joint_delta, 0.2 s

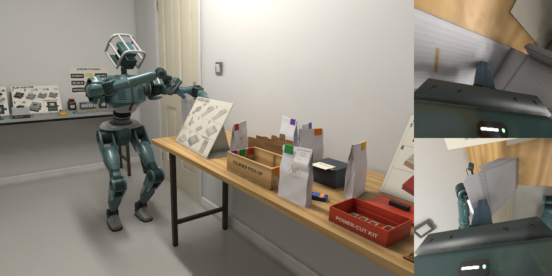R joints 95 0 -75 72 -78 62 -106, 472 206 259, 4 71 -70, -4 -70 -71, 0. L joints 76 65 -87 89 -73 68 -156, 481 307 15, 5 -43 -90, 9 -90 43, 0. Torso joints 277. Base. Camera 2134 -792 435, -79 56 -22, 58 81 0

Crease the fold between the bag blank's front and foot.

R476593504598502503502500 L495496496495497495498500 B500500500
